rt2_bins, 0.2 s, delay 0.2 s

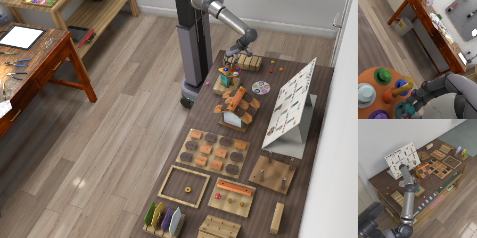R 466 -459 162, 0 0 -100, -89 -46 0, 13, tips 13 26 105, 20 51 106, 5 52 106, -8 36 47. Base. Camera 1224 -1727 1527, -45 46 -77, 81 57 -13

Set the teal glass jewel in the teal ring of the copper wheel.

0 128 128 127 128 128 128 253 128 128 128 128 128 128 128 128 128 128 128 128 128 128 128
